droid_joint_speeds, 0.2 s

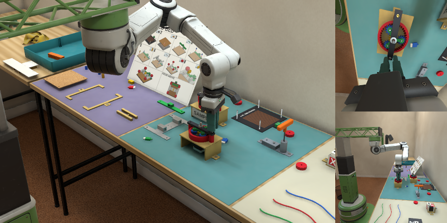R joints -29 98 109 123 -86 -70 156, 626 -160 119, 0 0 -100, 93 36 0, 13. Torso joints 452. Base. Camera -407 -1126 934, 57 67 -47, 75 -66 -3

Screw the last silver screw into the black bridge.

[0.02, -0.05, -0.04, -0.17, -0.04, -0.06, -1.42, 0.86, 0.012, 0.000, 0.000, 0.00]
